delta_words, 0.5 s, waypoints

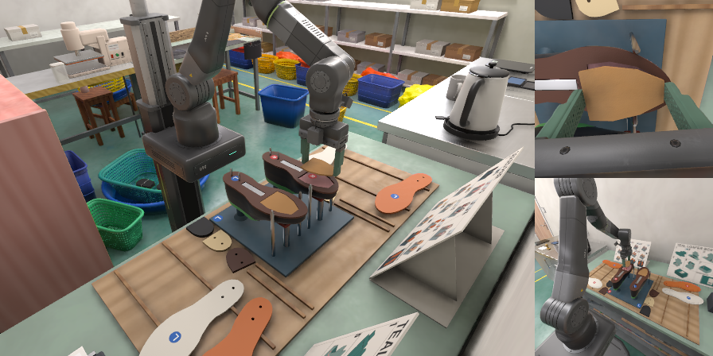R 121 459 728, -1 100 0, 76 0 -65, 84. Base. Camera 650, -2 56 83, 100 3 0

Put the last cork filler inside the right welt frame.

R left 6 down 11 near 4 cw 4 close 1 B500500500
